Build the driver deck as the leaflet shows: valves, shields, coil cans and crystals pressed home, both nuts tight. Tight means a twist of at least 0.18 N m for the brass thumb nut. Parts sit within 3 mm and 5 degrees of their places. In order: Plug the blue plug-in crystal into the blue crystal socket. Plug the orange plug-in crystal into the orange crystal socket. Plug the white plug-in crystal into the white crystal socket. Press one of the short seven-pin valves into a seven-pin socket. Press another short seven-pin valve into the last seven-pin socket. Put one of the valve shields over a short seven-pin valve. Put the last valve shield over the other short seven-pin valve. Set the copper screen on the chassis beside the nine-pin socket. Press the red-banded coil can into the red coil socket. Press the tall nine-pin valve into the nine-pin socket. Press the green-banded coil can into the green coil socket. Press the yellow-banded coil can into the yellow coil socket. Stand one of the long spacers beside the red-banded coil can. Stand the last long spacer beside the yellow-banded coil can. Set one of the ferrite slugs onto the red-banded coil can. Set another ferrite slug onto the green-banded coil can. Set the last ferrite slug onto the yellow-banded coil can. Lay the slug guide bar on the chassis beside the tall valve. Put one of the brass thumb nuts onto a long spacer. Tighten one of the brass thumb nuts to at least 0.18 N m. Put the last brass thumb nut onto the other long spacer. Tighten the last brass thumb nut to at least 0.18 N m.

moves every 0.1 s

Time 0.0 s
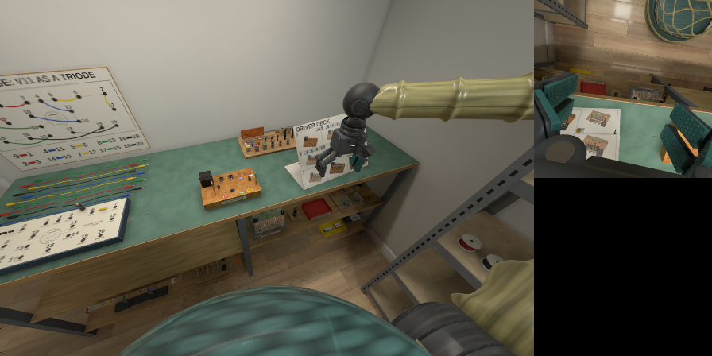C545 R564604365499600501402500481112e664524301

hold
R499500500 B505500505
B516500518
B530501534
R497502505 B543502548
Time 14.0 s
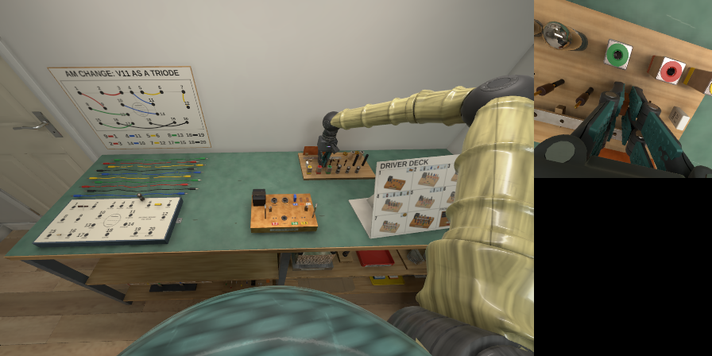C545 R578656439500600500400500498009e630541347

R495468492
R490460484e510479485
R484461474500500500500
R480467466
R478473461
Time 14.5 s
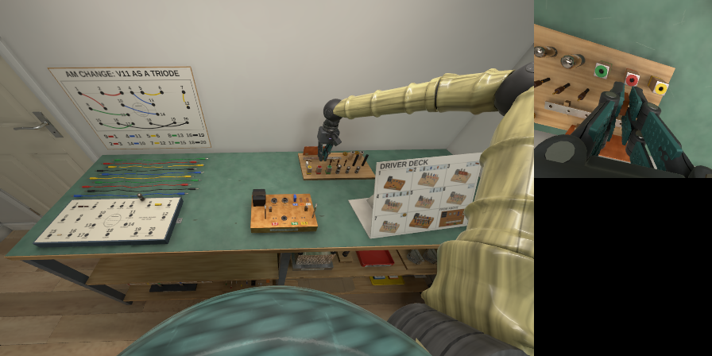C545 R572638428500600502400500498009e635530339

R476479458e509484484
R474484456e508488486
R473488455e506488488
R473492455e503488490
R473497454e500489493
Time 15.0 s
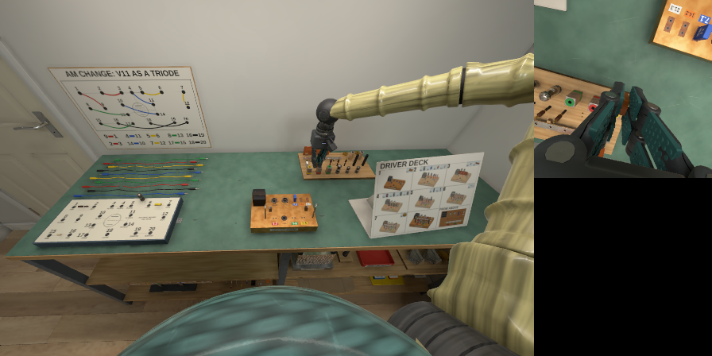C545 R558629405500600502400500498009e639521331

R473501454e499491495
R474505455e497492498
R475512457e494495502
R477516461e491497506
R482520470
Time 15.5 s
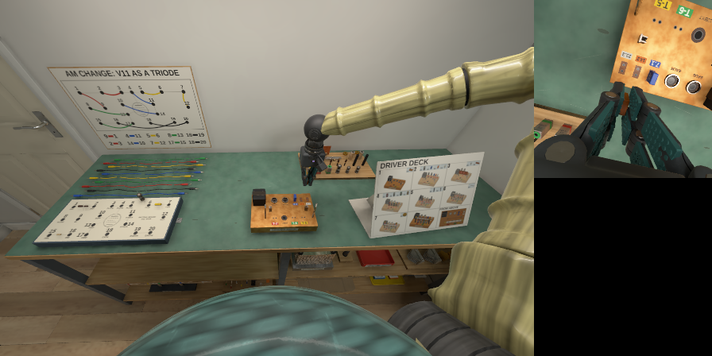C545 R544634381500600501400500498009e636517331

R488521479
R493518488
R497514494
R499509498
R499506499
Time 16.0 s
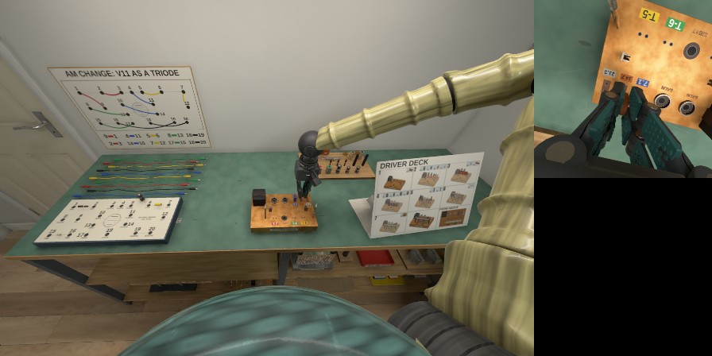C545 R541642375500600501400500498009e632518335

Re502504501
hold
hold
hold
R500505500
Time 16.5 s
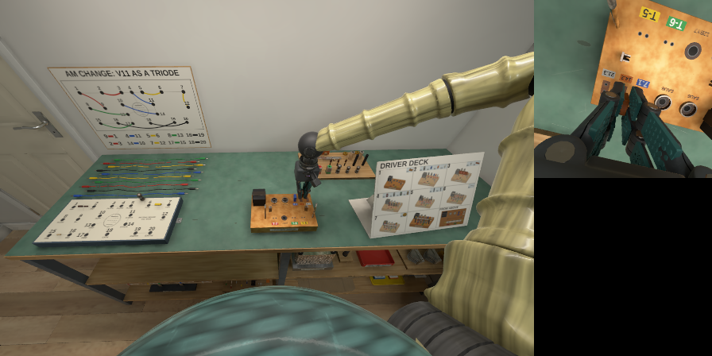C545 R541643375499600501400500498009e633519335

R501511501500499500500
R501513501
R501510500
R500508499
R500508499
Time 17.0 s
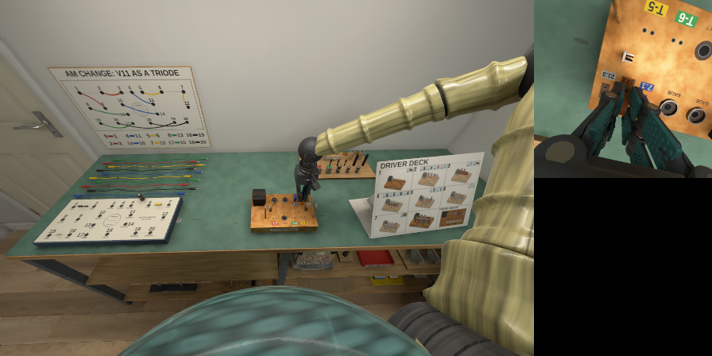C545 R541648375499600501400499497009e632521338

R500510500
R500511500
R500509500
Re501506503
hold
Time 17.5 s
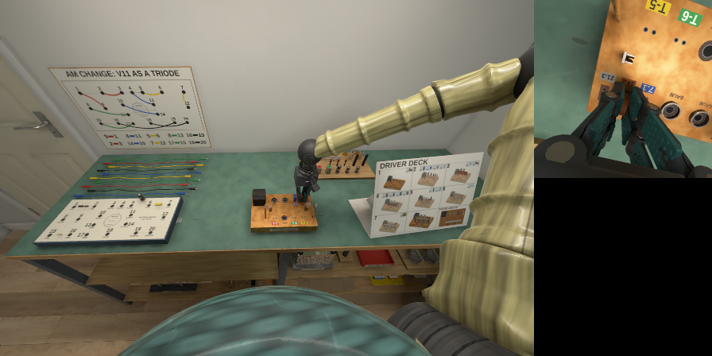C545 R541650376499600501400499497009e631522339

hold
R500503500
R500500500500500500510
R500500500500500500507
hold
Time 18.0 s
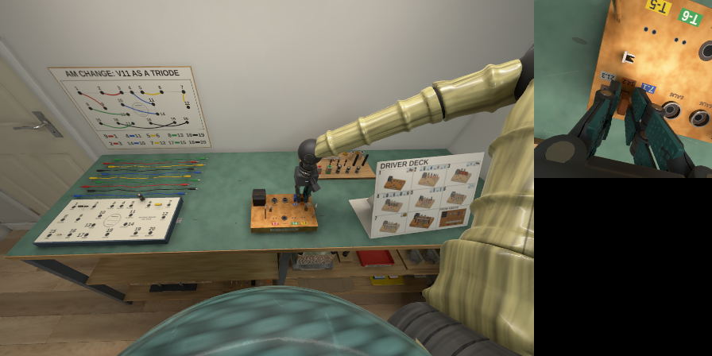C545 R541650375499600500400499497019e632522338

hold
R499498500
R499491500
R500482501
R502474506e508492489
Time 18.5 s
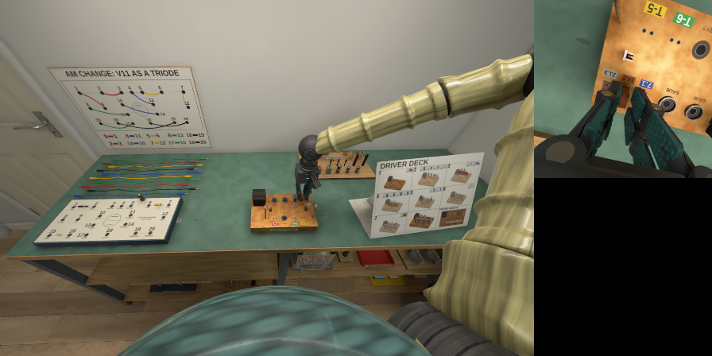C545 R541646375499600501400499497016e632520336

R503470514e509494489
R507474528e505496493
R509481540499500500506
R511489546e496504506
R512494548e494507509
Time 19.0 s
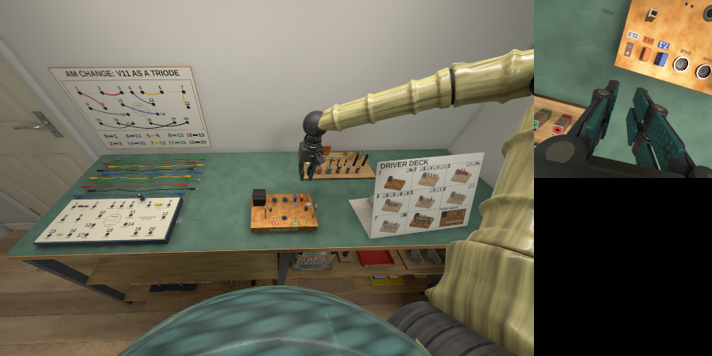C545 R547634395499600500400499497022e634519334

R512499549e492509512
R512502549501501499500e490510514
R512506548e488511515
R512508547e487513516
R512511546e486516518
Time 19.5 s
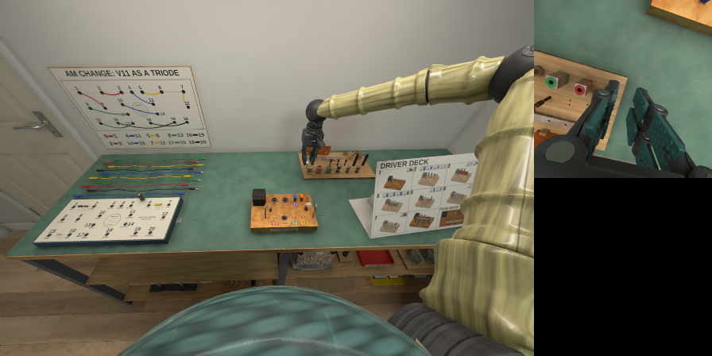C545 R553635419500600499400500498022e628525342

R511516545e484517519
R510522540e484520519
R508525533e485519517
R505523521e489516513
R502518509e495512508
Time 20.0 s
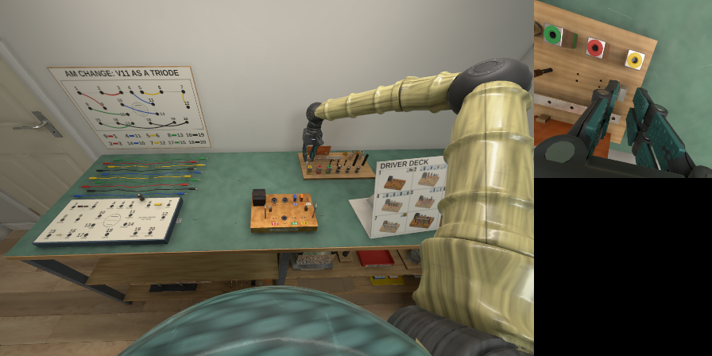C545 R558648438500600499400500498022e621535351

R500510502
hold
hold
hold
R500508499
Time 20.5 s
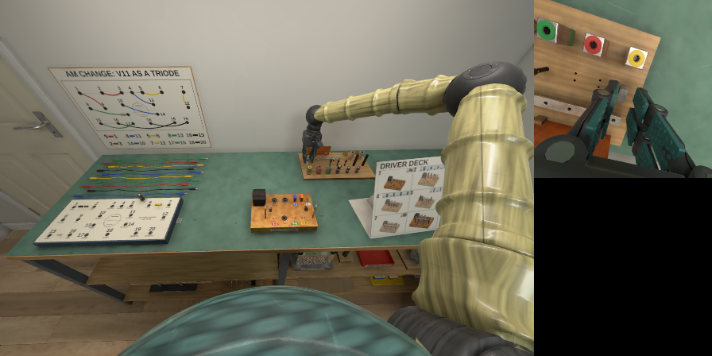C545 R558650439500600500400500498022e620537352

R500516498
R500519498
R500516500
R500509500
hold
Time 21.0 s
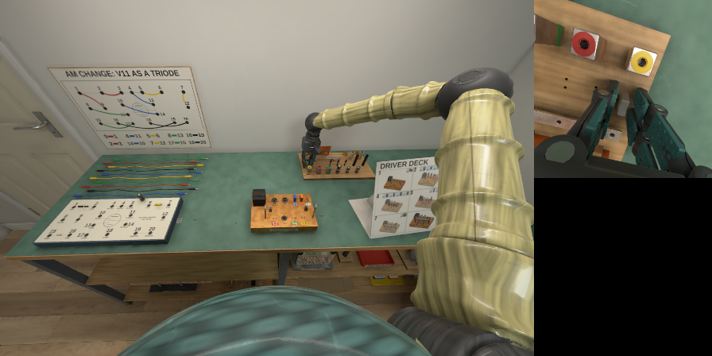C545 R558658439500600500400500498022e619540354

hold
R499499499500500500478
hold
hold
hold
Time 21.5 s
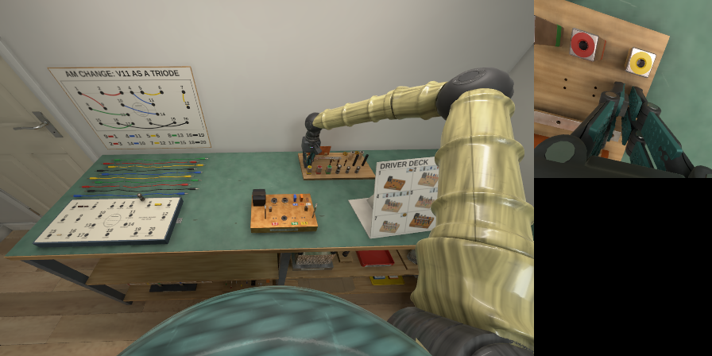C545 R558658438500600500400500498009e619540354

R500498500
R500490500
R499479498e507492493
R498467491e511485488
R497459482e514477483
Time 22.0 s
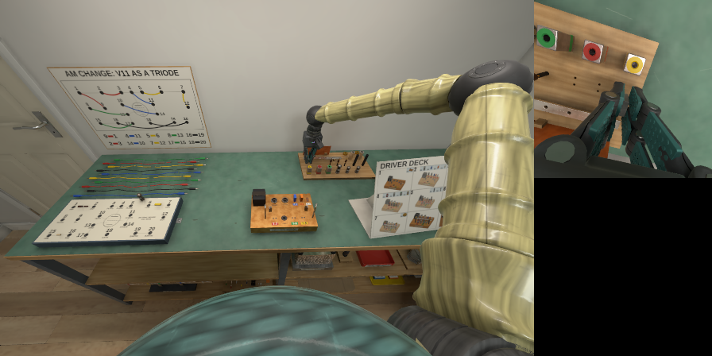C545 R558647436500600501400500498009e621536351

R495459471500500500500e517474479
R493464461e519475477
R492472454e519478476
R492479451e519482477
R492486448e518486478
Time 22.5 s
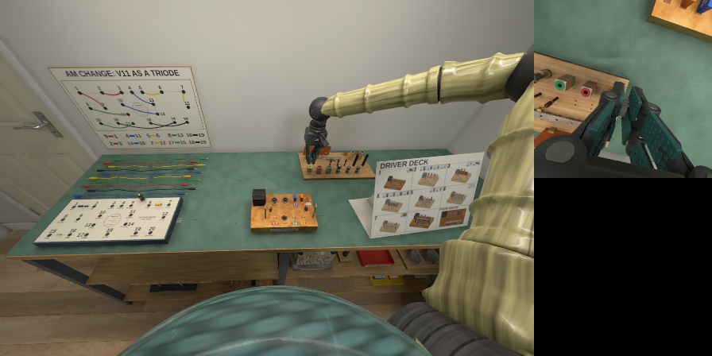C545 R554631413500600502400500498009e632523338

R492490447e517488479
R492496446e515491481
R492502446e514494484
R492510448e511498489
R492516453e508500493
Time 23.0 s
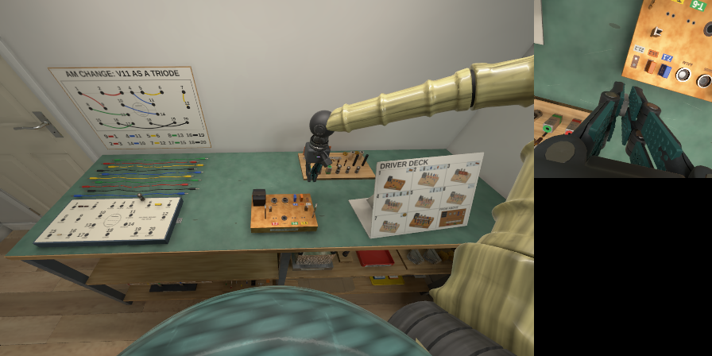C545 R550631388500600501400500498009e640519329

R494520464e503503499
R496522475499499500500e500505503
R497520485e498506505
R499516493
R499510497
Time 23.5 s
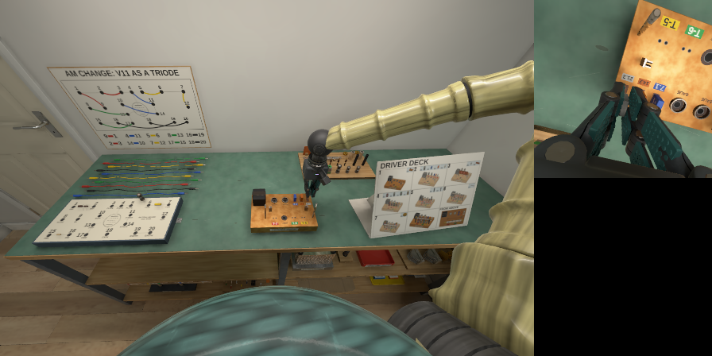C545 R548642375500600500400500497009e640520330

R499506499
hold
R500500500
hold
hold
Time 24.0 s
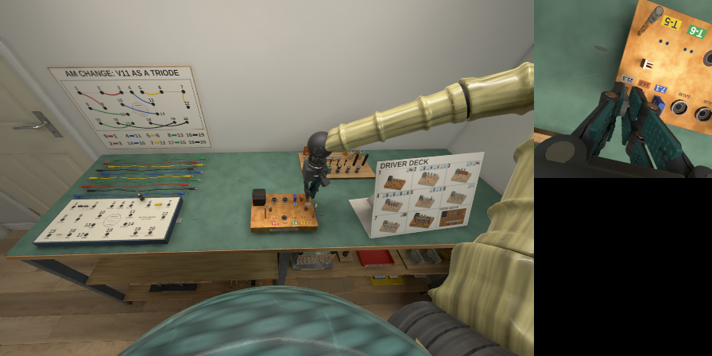C545 R548643375500600500400500497009e640521330

R499506500
R499512500
R500513500
R500510500
R500508499e500507504
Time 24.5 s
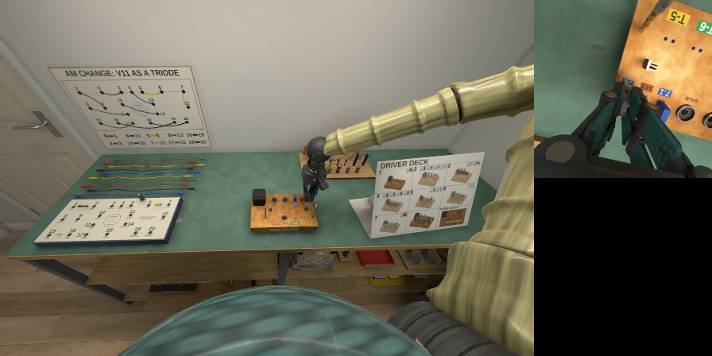C545 R548648375499600500400499498009e638522333

R499508499
R500510500
R500511500
R500509500
hold
hold
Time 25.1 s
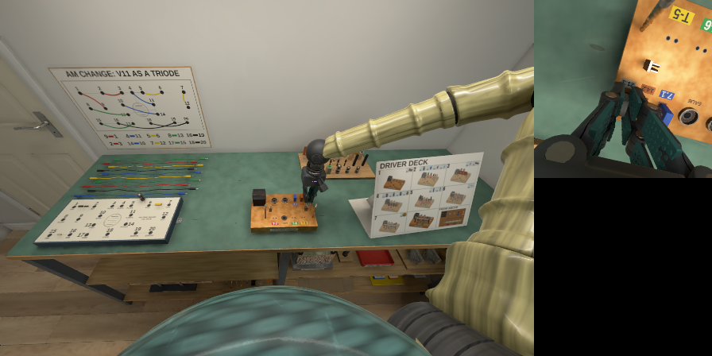C545 R548650376500600501400500497009e638524334

R500503500
R500501500499500501510
R500500500500500500507
hold
R499499499500500500500
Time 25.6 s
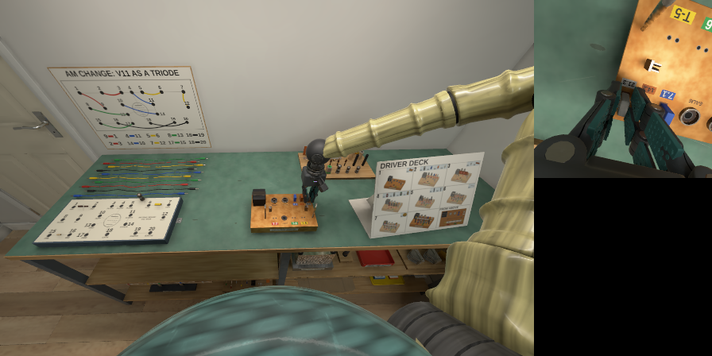C545 R548650375500600500400500497016e638524334

R499497499
R500490500
R500481501
R504473504500496500500e511494486
R510471508500491500500e516498483
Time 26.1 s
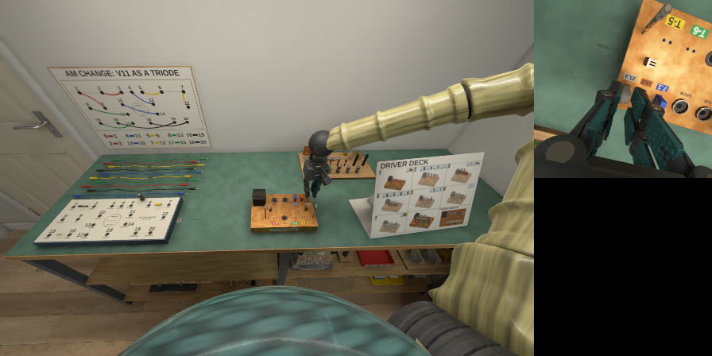C545 R550641377499600500400499493016e641521330

R517476514500486500500e517502484
R522483519500482500514e515505487
R524488521500481500500e514508489
R524491521499481499500e514509491
R525493521500481499500
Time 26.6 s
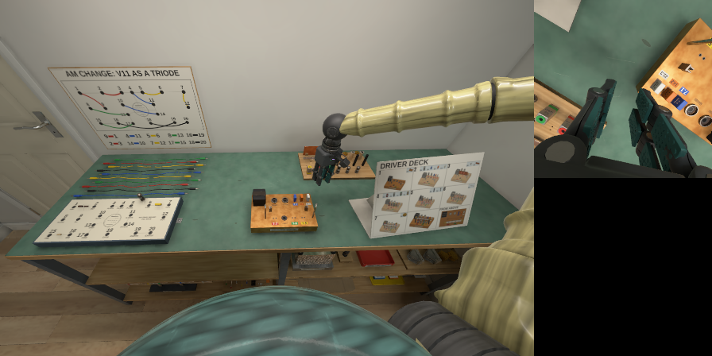C545 R562633387499600500408499460030e650525322

R526495522500482500500
R526497522500482500500
R525498521500481499500e509510495
R525498521500481499500e509512496
R526499522501481500500
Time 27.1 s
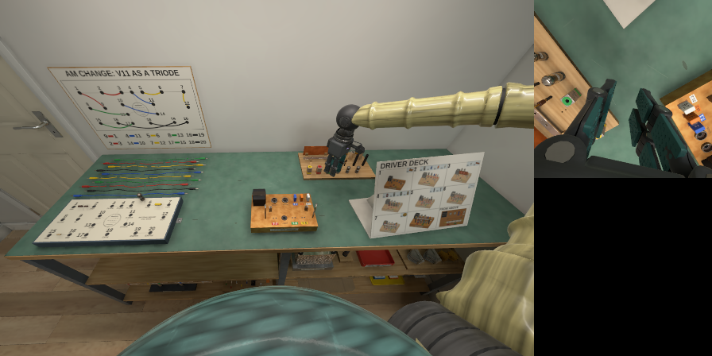C545 R577632399499600499428499431030e655531319

R526500522501481500500
R526501522500482499500
R525502522500482499500
R525504522501481500500
R526505521501481500500e503511502
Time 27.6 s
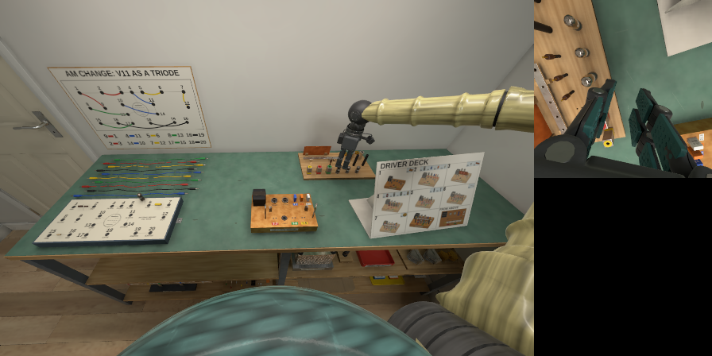C545 R592633411499600500457499410030e657535319

R525506521500481500500e502511503
R524508521500481499500e500510505
R524510521501482499500
R523514519501482500500
R521517517500482500500
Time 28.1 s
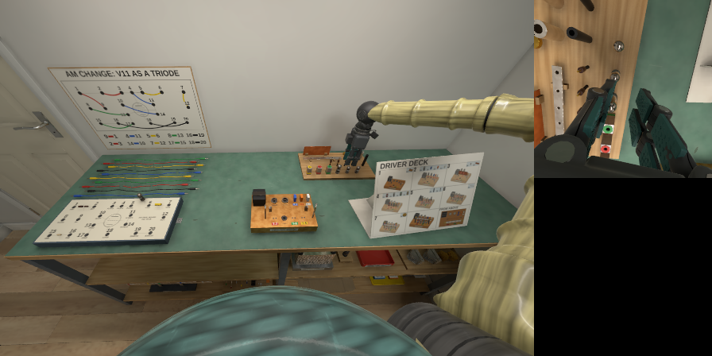C545 R605639423499600499491499400030e657540322

R514518512500487500500
R507517507501493499500
R503510502501497499500
hold
R499499499501500500500
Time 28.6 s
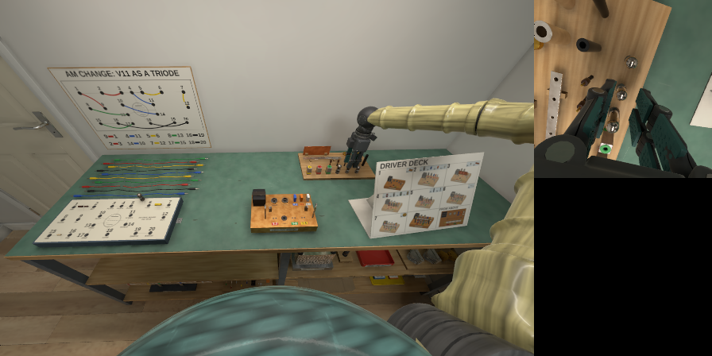C545 R608645425500600499501499400030e655543325

hold
R499500500
R499505501
R499511501
R499517500e500509503
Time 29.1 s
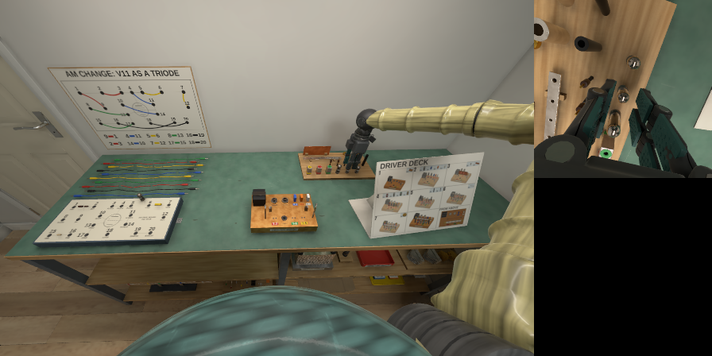C545 R608649426500600500501500400030e655544325

R500520500501500500500e500509503
R500518500e499506503
R499512500
R499505499
hold
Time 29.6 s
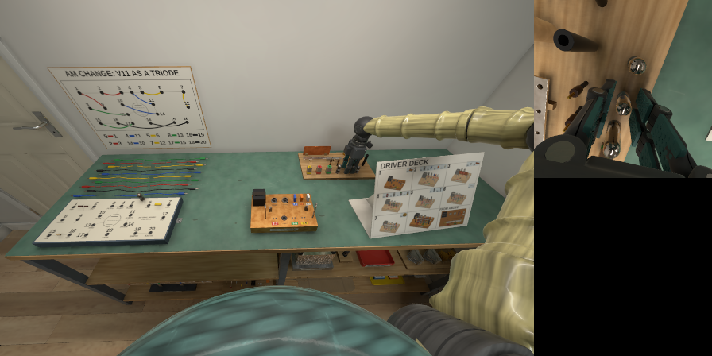C545 R608656426500600501501501400030e655547327

hold
R499500500500500501470
hold
hold
hold
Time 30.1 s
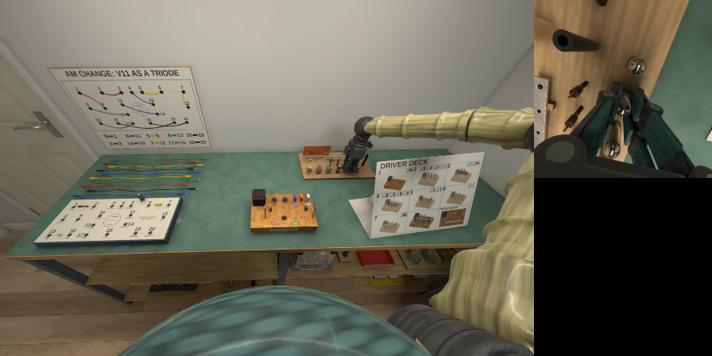C545 R608656426499600501501501400014e655547327

R499497500
R499489500
R498479499
R492467495
R484459490e504487490
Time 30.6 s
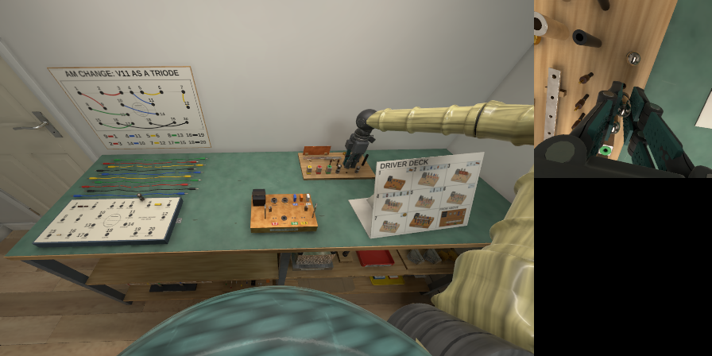C545 R607648425499600501501501400013e656544324

R474459486e503486491
R466464482e500485494
R460470479e497485497
R457475477
R455479476
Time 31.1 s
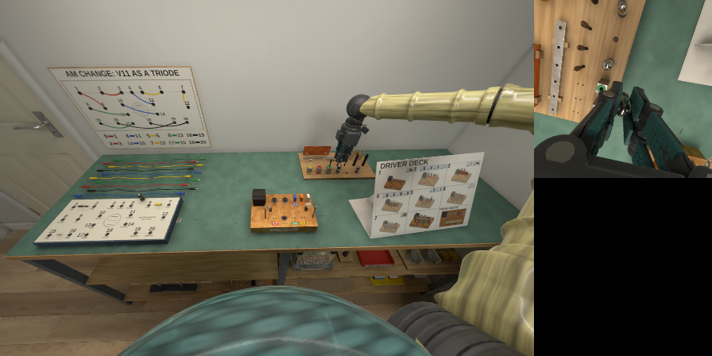C545 R586628414499600501501501400013e656536321

R454483475e490485504
R453487474e489487506
R452490474e487487509
R452492475e484486511
R452494474500499500500e481485512
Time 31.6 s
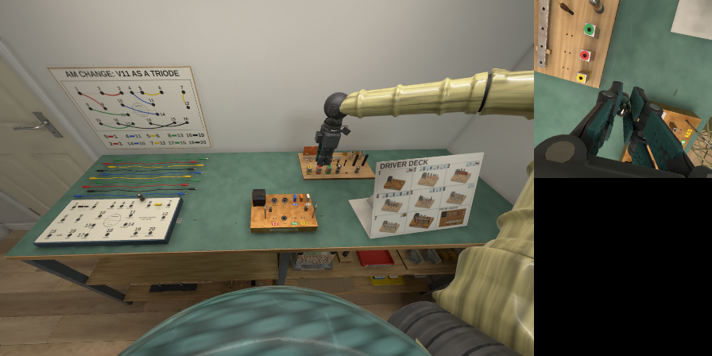C545 R561622400500600501502501400013e649527325

R452497474e479486513
R452498474e477486515
R452501474e475487517
R452504474e472488518
R452508474e468490520
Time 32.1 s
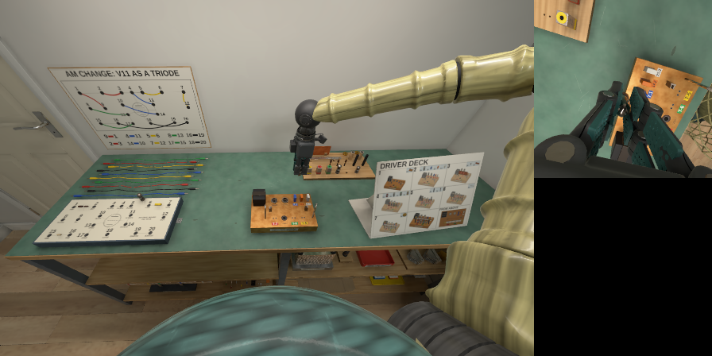C545 R535623386500600501502501400013e635519334

R453511475e467492521
R456516477
R460521479
R469524483
R479524488e480508516
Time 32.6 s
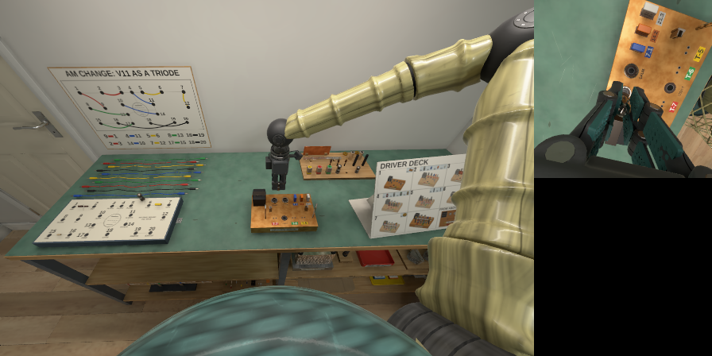C545 R515633375500600501502501400013e616516345

R488520493
R494516497
R497510499
R499506499
R500503499
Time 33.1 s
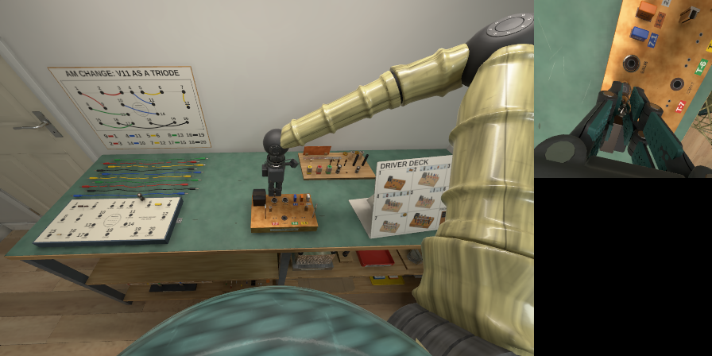C545 R512640374499600501502501400013e612519349

hold
hold
hold
R500508500
R500516500
R499516500e498509506
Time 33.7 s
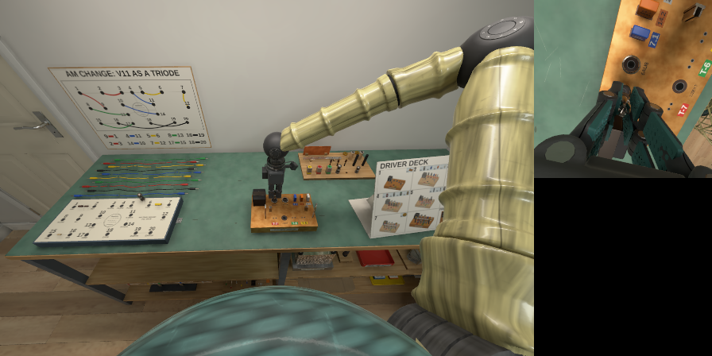C545 R512642374500600501502501400013e610520351

R499512500
R500511500
R500510500
R499510500
R500512500
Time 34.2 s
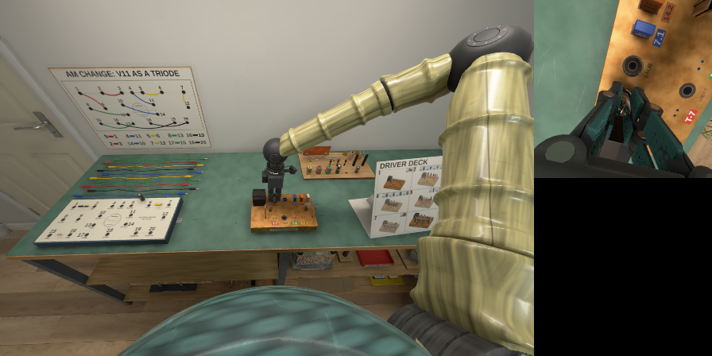C545 R512648374500600501502501400013e609522353

R500512500
hold
hold
R499504500
R499500500499500500514
